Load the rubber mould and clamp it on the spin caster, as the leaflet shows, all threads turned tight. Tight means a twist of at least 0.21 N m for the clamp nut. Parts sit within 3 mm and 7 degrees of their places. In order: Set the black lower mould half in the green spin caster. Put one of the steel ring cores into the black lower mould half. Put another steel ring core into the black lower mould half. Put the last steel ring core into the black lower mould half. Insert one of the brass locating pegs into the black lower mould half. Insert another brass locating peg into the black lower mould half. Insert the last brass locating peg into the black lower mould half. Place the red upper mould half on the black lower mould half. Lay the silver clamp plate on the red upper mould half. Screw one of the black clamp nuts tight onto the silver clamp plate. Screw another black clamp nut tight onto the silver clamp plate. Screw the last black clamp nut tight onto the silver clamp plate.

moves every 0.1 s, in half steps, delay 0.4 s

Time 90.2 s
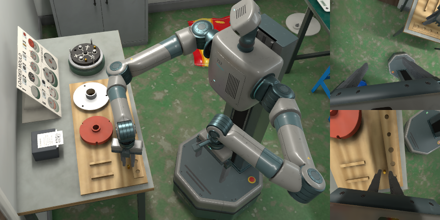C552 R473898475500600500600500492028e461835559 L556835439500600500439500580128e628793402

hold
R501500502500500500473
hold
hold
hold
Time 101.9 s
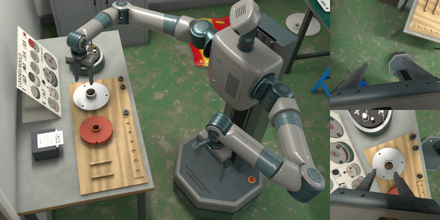C552 R416871571500600500597500477065e456819641 L556835439500600500439500580128e628793402

R549518361500482500500
R547532368498482501500
R542548381498484501500
R531560416498488501500
R519560450
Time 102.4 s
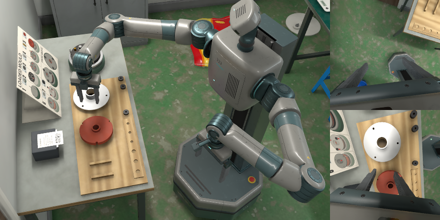C552 R425874542500600500600500491065e451823620 L556835439500600500439500580128e628793402

R510542480
R505524494
hold
hold
hold
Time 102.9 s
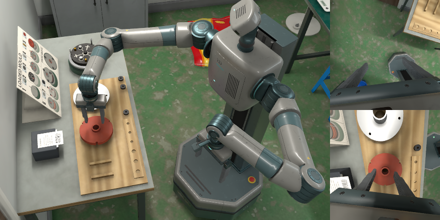C552 R432884523500600500600500500065e450828606 L556835439500600500439500580128e628793402

hold
hold
R500498503
R499498506
hold
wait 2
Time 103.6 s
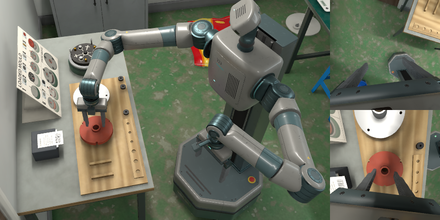C552 R432886523500600500600500500065e450829606 L556835439500600500439500580128e628793402

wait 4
R502508499
R502520499
R500532497e501508492
R502536499
R502534499
R503528500
